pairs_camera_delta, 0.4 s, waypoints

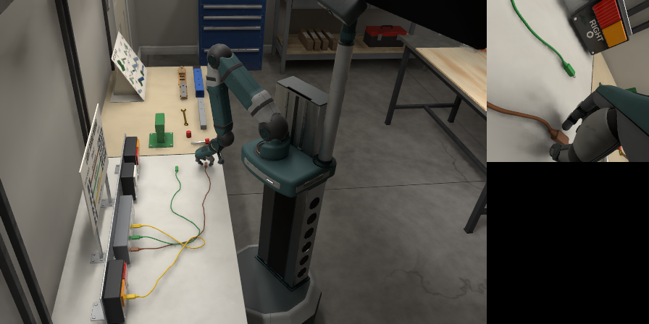R -176 8 2068, 7 54 84, -98 -12 16, 13, tips 15 27 124, 15 67 125, 6 43 74. Base. Camera 1256, 4 -81 -59

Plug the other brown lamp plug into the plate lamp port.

position x=+0 y=+4 z=+2 grip=-12 thumb thumb_x=+0 thumb_y=+8 thumb_z=-1 index index_x=+1 index_y=-9 index_z=-1 middle middle_x=+0 middle_y=+0 middle_z=-3 | base forward=+0 left=+0 turn_left=+0.0
